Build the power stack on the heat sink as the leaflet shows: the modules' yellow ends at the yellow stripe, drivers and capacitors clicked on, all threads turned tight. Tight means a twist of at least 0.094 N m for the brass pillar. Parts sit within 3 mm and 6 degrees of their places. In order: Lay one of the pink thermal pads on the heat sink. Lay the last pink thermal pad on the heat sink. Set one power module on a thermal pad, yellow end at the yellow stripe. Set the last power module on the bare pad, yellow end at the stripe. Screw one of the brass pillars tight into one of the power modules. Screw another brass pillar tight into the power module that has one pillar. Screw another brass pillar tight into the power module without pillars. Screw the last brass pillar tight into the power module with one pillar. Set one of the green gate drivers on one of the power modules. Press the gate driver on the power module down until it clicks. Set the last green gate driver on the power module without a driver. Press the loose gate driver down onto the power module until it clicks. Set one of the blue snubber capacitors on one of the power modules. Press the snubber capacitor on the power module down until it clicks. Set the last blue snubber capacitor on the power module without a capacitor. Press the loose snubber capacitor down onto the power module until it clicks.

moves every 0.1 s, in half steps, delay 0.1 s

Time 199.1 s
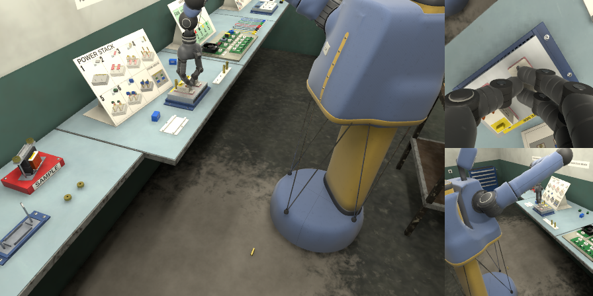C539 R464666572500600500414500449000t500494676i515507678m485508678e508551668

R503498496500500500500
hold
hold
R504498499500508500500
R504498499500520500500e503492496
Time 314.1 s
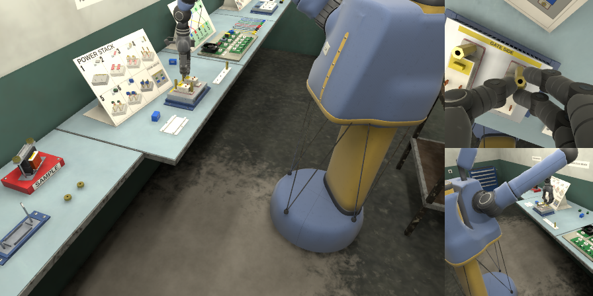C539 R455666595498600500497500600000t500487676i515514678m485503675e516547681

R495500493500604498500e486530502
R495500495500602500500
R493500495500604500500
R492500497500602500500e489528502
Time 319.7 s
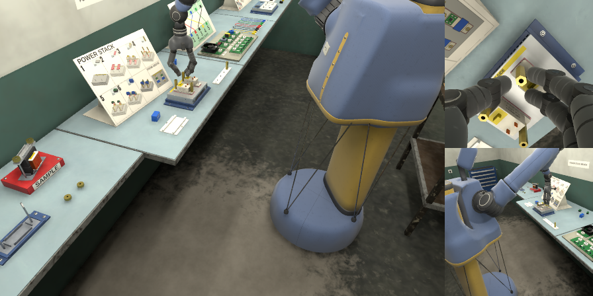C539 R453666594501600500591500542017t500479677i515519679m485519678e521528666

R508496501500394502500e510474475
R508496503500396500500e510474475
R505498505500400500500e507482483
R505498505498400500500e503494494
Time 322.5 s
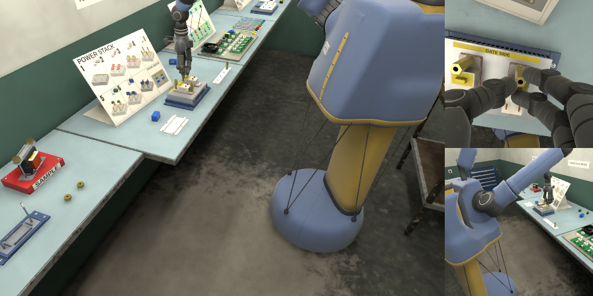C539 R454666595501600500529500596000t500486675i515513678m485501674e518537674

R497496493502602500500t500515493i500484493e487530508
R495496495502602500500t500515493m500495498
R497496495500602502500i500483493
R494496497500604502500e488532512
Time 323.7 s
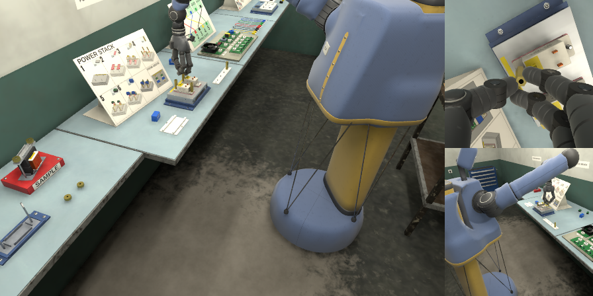C539 R451666595501600499556499417000t500488675i515514678m485499674e512554682

R499496504502598500500e496520510
R499496504500600502500
R501496504502600502500
R501496504502600500500e496522510
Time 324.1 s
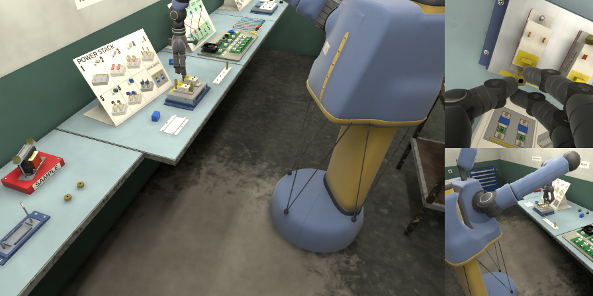C539 R452666596500600499487499401000t500488675i515513678m485499674e512558684

R504496503500598500500
R504496503500596500500e499514508
R504496503500594500500e504488499
R504496501502594500500e504486499
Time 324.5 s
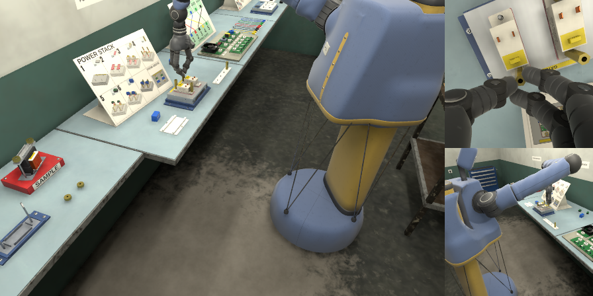C539 R452666597500600499426500433000t500487675i515513678m485499674e512562686

R506496501502598500500
R506498501500586500500t500516493m500495497e502496500
R504498501500568500500e507470491
R504496501502540500500e508466489
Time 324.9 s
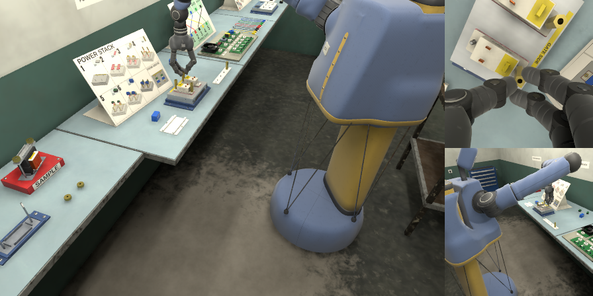C539 R453666597500600500400500491000t500487676i515512678m485499674e512560686

R502496500502516500500
R500498500
hold
R502498498500500500500
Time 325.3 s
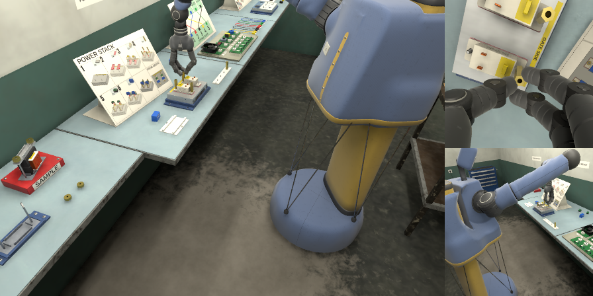C539 R453666597500600500400500503000t500487676i515512678m485498674e513555684

hold
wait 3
R502496498500500500500
hold
hold
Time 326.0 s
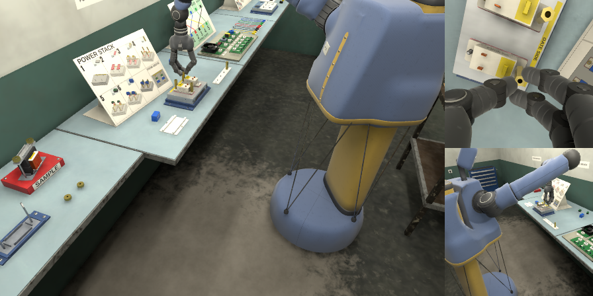C539 R454666597500600500400500504000t500487676i515512678m485498674e513555684

hold
R500496500500494500500t500510496i500489496m500497499e501494496
R500496500500490500500t500502500i500498500m500499500e505484495
R500496500500490502500t500499500i500501500m500501500e505480493
R500496500500486502500t500498500i500502500m500503500e505480493
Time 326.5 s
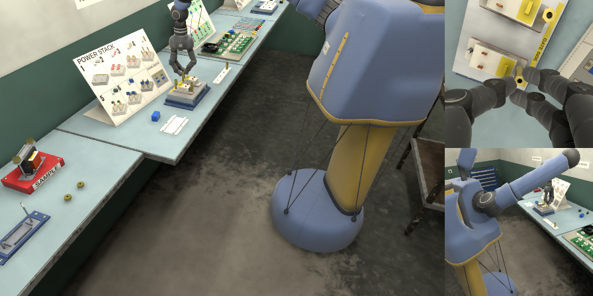C539 R453666597500600500400500501000t500486677i515513679m485499675e514554684

R500496500500476500500t500497499i500503499m500504500
R500496500500460500500t500495499i500506499m500510501
R498496498500436500500t500494500m500514502e502488490
R498496498500412500500t500497501i500503500m500514503
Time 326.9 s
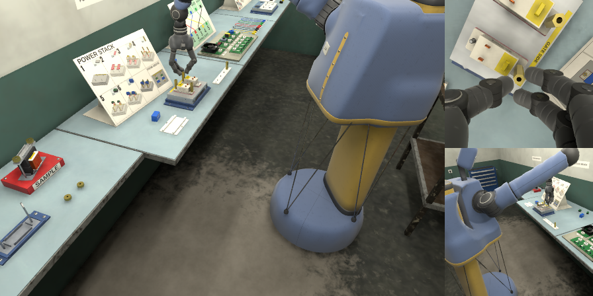C539 R453666598500600500402500479008t500481676i515517678m485506675e515550683

R497496495500404500500
R497498495500408500500t500501500m500506501
R497496493500408500500m500503501
R499496494500404500500
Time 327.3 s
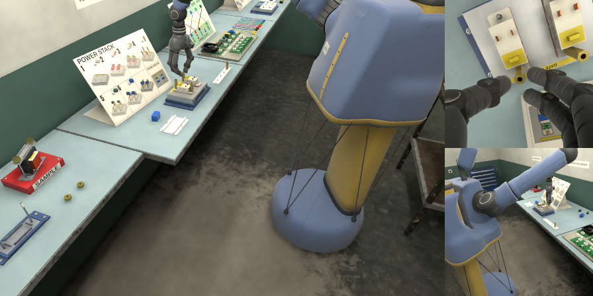C539 R452666597500600500437500423017t500479677i515519678m485518677e515547680

R499498494500402500500e502484488
R501498492498400500500
R501496492500396502500e503476480
R501496492500396502500e505472479
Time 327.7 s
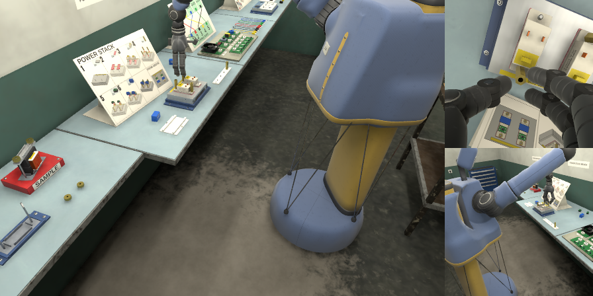C539 R451666596501600500494500400017t500479676i515519678m485519678e516543677

R503496492500394500500e506472477
R506496491500394500500e506476477
R505496493500394500500e505476479
R507498495500396500500e505476479
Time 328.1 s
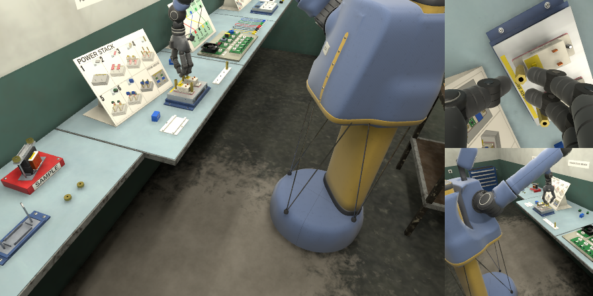C539 R451665595500600500571500430017t500479676i515519678m485519678e518536672

R507496493498396500500
R509498493498394500500e510474477
R509496497500394500500e510470475
R509496497500394502500e510470473
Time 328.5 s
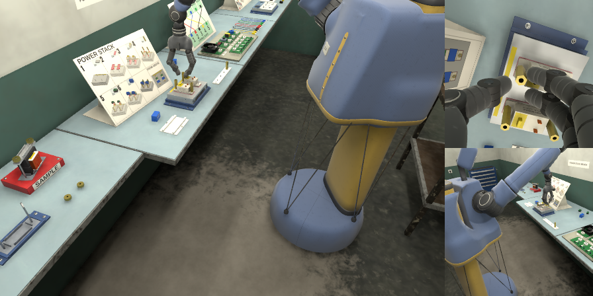C539 R452666594501600500600499499017t500479676i515519678m485519678e520530668

R508496499498396500500e512472478
R510496502498394500500e512472476
R508496503500396500500e512474476
R508496503500398502500
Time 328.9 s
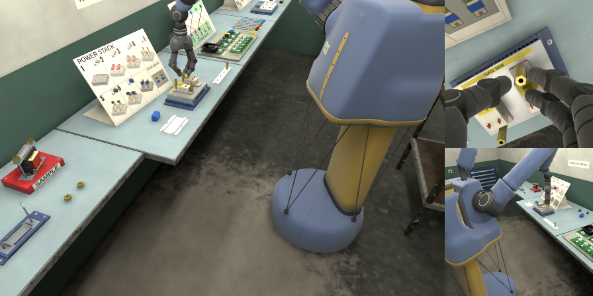C539 R454665594501600500573500568017t500479676i515519678m485519678e523523662

R506498503500400500500e504490488
R506496503498402500500e500500502
R505498505500402500500e497506508
R503498505500404502500e497508508
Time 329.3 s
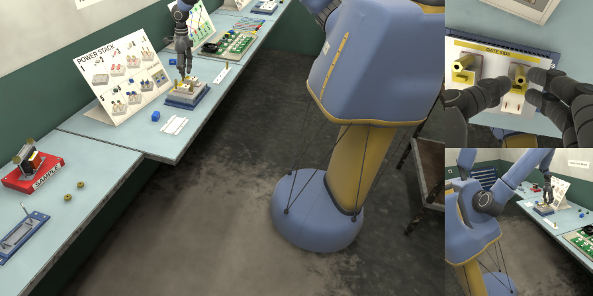C539 R455665595501600500510500600017t500479676i515519678m485519678e525519659

R501498504500404500500e497506506
R501498504500414500500e492514513
R502498502500430500500e488528526
R502498500500454500500e485530528
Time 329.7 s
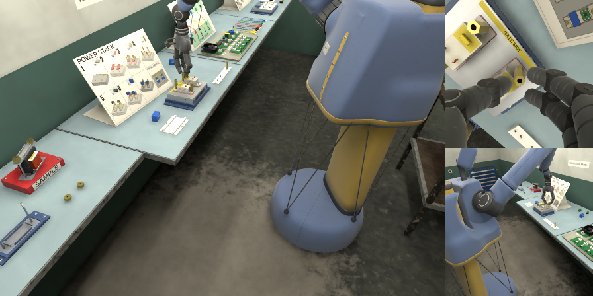C539 R455665596500600500448500585017t500479676i515519678m485519678e525520661

R500498500500478500500
hold
hold
hold
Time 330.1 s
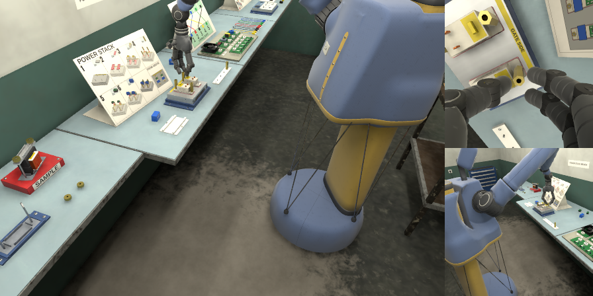C539 R454666597500600500436500577017t500479676i515519678m485519678e523523665

hold
R502498498500504500500t500504500i500496500m500496500e493516509
R502498498500506500500i500495500m500495500e489524517
R502498498500508500500t500504500i500495500m500495500e489526519
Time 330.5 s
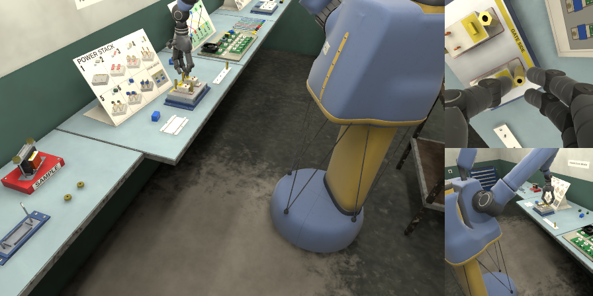C539 R454666596500600500437500578014t500481676i515518678m485517678e523524665

R502496498500508500500t500504500i500495500m500495500e489524519
R503498496500510500500t500504500i500495500m500495500e489526519
R503498496500512500500t500499500i500499500m500495500e487526516
R502498498502514500500t500499500i500500499m500495500
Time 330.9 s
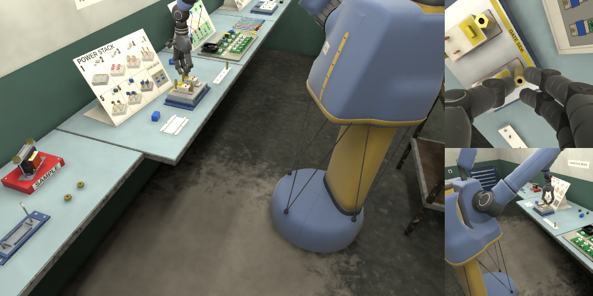C539 R455666596500600500441500581006t500485677i515514679m485512678e522528669

R502498498502516500500t500507497i500493497m500496498
R503498496500520500500t500514495i500489496m500493496
R503498496500530500500t500514494i500488496m500493496
R503498496500556500500i500488495
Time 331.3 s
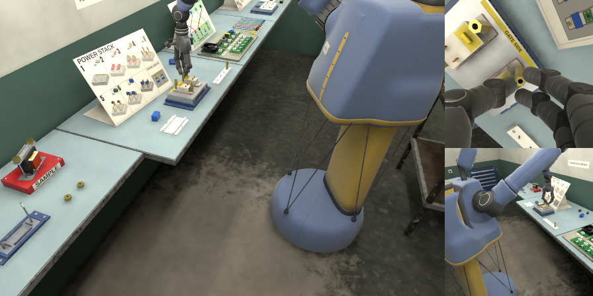C539 R455666596500600500454500589000t500487676i515513678m485504675e521530671

R503498494500582500500t500515493i500485494m500496498
R501496494500598500500t500516493i500484494m500495498
R499496494502604500500t500517492i500484493e486532512
R499496494502604500500i500483493
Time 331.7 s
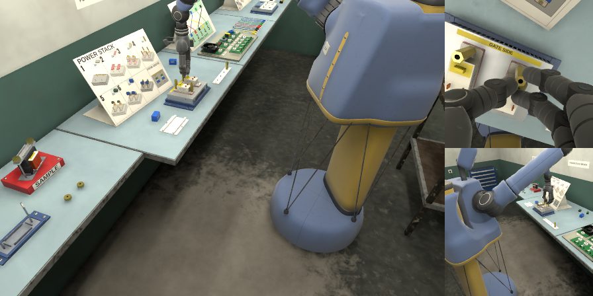C539 R455666595500600500512500599000t500487676i515513678m485501674e519536674

R499496494502604500500m500496498e486530510
R497498495500604500500
R497496495500606500500e487530508
R496496497500606500500
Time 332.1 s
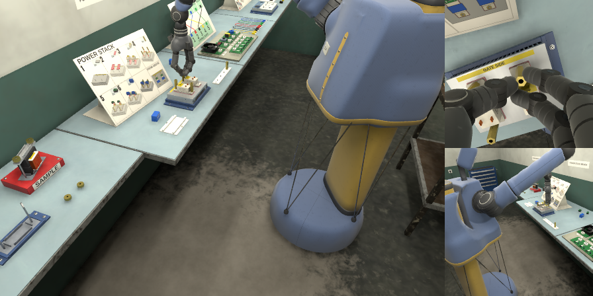C539 R454666594500600500577500564000t500488676i515513678m485500674e516541676

R496496497502604500500
R496496499502604500500e489530508
R496498499502604500500
R496496499500604500500e490528511
